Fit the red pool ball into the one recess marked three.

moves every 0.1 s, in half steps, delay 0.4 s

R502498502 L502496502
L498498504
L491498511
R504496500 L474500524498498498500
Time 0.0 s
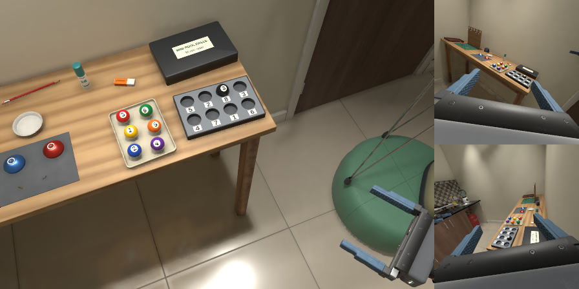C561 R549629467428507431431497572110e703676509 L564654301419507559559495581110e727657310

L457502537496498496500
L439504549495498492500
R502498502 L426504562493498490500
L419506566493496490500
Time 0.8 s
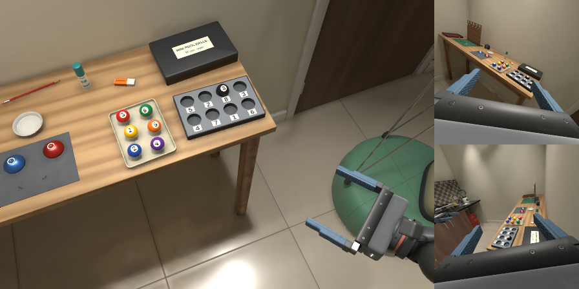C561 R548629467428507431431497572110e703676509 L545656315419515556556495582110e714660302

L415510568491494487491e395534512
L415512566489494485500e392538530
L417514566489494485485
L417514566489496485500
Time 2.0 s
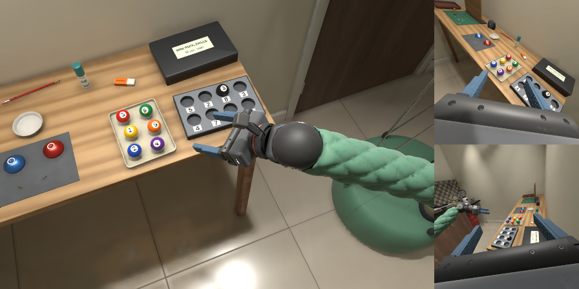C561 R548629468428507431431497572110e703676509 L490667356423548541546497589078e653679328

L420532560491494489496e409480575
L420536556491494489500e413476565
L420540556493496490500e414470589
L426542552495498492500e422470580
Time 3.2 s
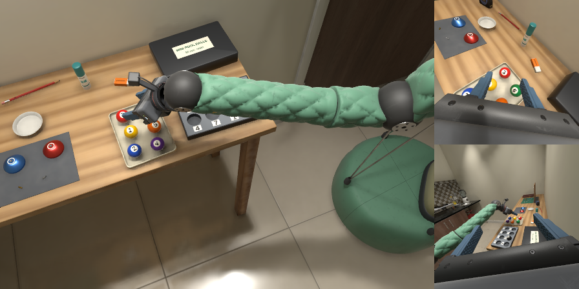C561 R548629468428507431431497572110e704676509 L444691387431566530540500592059e608670372

hold
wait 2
L504494500
L504492500
L504494500
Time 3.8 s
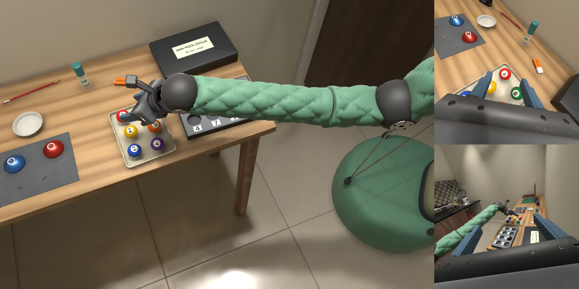C561 R548629468428507431431497572110e704676509 L443693387431566530540500592059e607669372

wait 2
L496502502
L490512505
L483524509
L475536512500498500500
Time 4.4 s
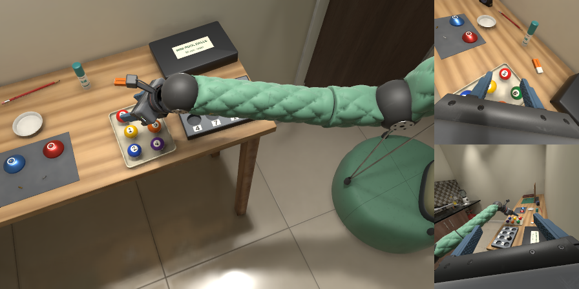C561 R548629468428507431431497572110e704676509 L444692387431566530540500592059e608670372

L473540512
L473538512
L479528510
L485522509
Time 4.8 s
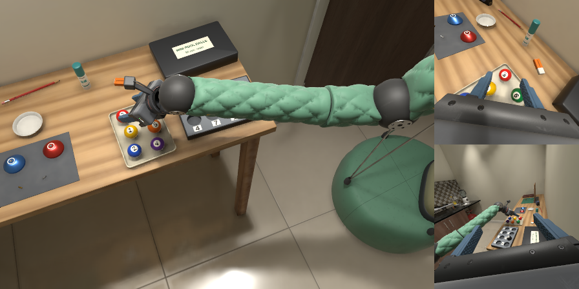C561 R548629468428507431431497572110e704676509 L441697388431566530540500592059e604668373

L490512507
L496508504
hold
hold
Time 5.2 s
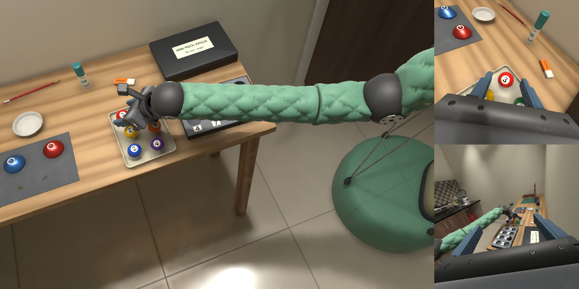C561 R548629468428507431431497572110e704676509 L435705390431566529539500592059e599665374

hold
L502496500500500500471
hold
hold
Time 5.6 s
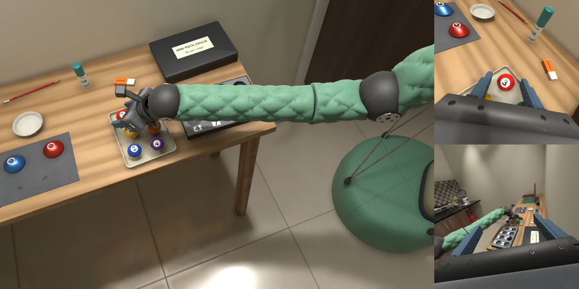C561 R549629468428507431431497572110e704676509 L434707391431566529539500592059e598665374

hold
hold
hold
L502492500e487496493
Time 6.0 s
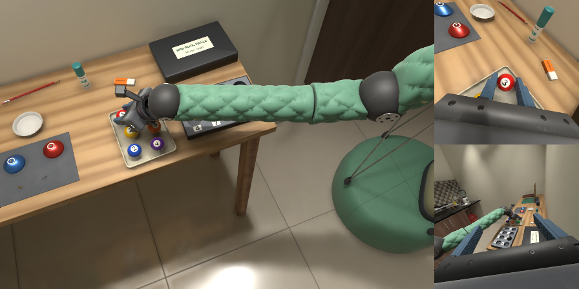C561 R548629468428507431431497572110e704676509 L434707391431566529539500592036e598665374

L502486500
L502472500
L502458502
L502448502
L504446500
L502452500
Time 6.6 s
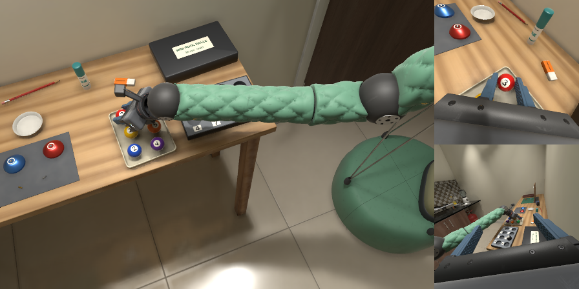C561 R548629468428507431431497572110e704677509 L433705391431566529539500592036e598665373

L502466500
L502480500
L502490500
hold
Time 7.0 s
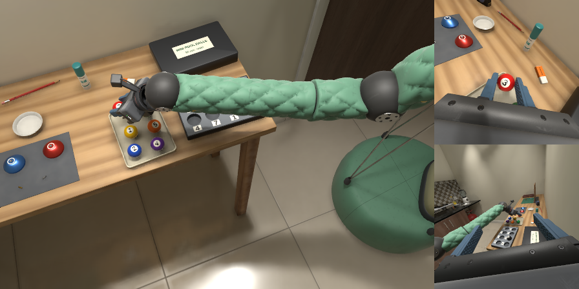C561 R549629468428507431431497572110e704677509 L434695391431566529539500592036e598665375

hold
hold
L512494503
L525494506
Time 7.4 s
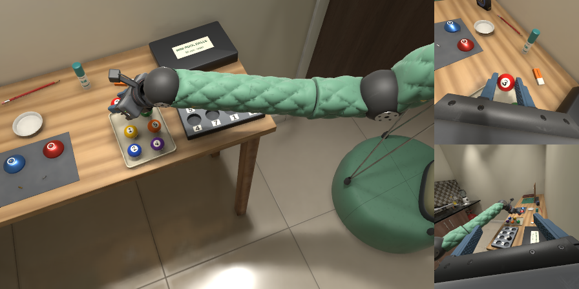C561 R548629468428507431431497572110e704677509 L434693391431566529539500592036e598665375

L545492513500502500500e528514502
L566492519e546522503
L586492526500504500500
L603494531
L609496532500504500500
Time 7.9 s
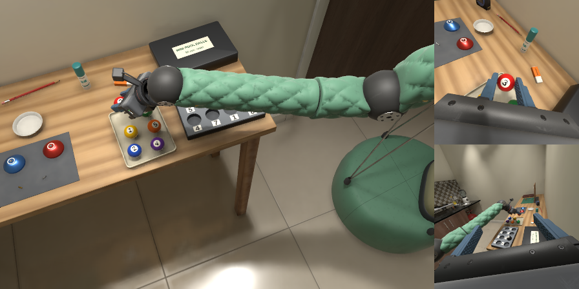C561 R548629468428507431431497572110e704676509 L438692392431566529539500592036e602667376

L611498536500506500500e591528515
L611498534500506500500e591526509
L611498532502506500500e591522511
L615500534502506500500e597518515
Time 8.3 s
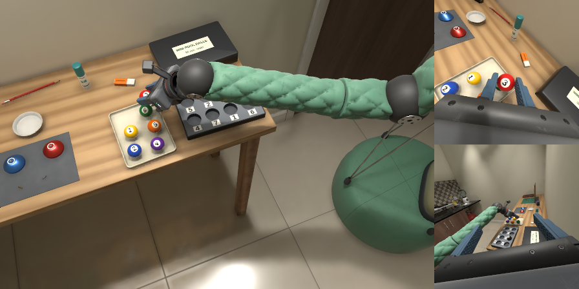C561 R549629468428507431431497572110e704676509 L458691398432567531541500591036e621674379

L613500534500504500500e595514505
L611500532500504500500e591512489
L611502532500506500500e590512471
L604502528e582508466
